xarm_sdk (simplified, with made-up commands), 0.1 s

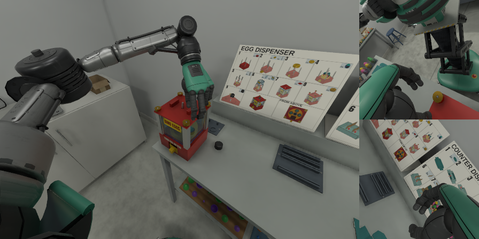R 461 -440 1092, -1 0 -100, 97 26 -1, 26, tips 15 26 124, 24 68 125, 7 68 125, -10 40 66, -21 39 59. L 446 151 1063, -1 0 -100, 75 66 0, 50, tips 14 -14 125, 23 -79 125, 6 -80 125, -10 -40 66, -21 -39 60. Base. Head 25 34. Camera 134 37 1308, 68 35 -65, 42 -91 -5
right.set_servo_cartesian([461.1, -439.7, 1092.0, -179.5, -0.3, 105.0])
right.set_gripper_position(233)
right.move_thumb(15.1, 26.4, 124.0)
right.move_index(23.7, 67.5, 125.3)
right.move_middle(6.7, 68.0, 124.9)
right.move_ring(-9.7, 40.2, 65.7)
right.move_little(-21.1, 39.1, 59.4)
left.set_servo_cartesian([446.4, 151.0, 1062.6, -179.8, -0.5, 131.3])
left.set_gripper_position(446)
left.move_thumb(14.4, -14.4, 124.6)
left.move_index(23.4, -79.4, 125.3)
left.move_middle(6.4, -80.0, 125.3)
left.move_ring(-9.6, -40.2, 65.9)
left.move_little(-20.9, -39.2, 59.6)
base.move(0.0, 0.0, 0.0)
head.move(24.8, 34.3)

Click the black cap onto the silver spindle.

right.set_servo_cartesian([460.8, -439.9, 1091.9, -179.5, -0.3, 105.0])
right.move_thumb(14.9, 26.3, 124.0)
right.move_index(23.7, 67.2, 125.3)
right.move_middle(6.7, 68.1, 124.9)
right.move_ring(-9.8, 40.4, 65.5)
right.move_little(-20.9, 39.0, 59.5)
left.set_servo_cartesian([454.9, 142.4, 1059.3, -179.6, 0.0, 148.3])
left.set_gripper_position(448)
left.move_thumb(14.5, -14.1, 124.7)
left.move_index(23.4, -79.6, 125.3)
left.move_middle(6.4, -79.5, 125.2)
left.move_ring(-9.7, -40.1, 65.5)
left.move_little(-21.5, -39.3, 59.0)
base.move(0.1, 0.0, 0.0)
head.move(24.7, 34.3)
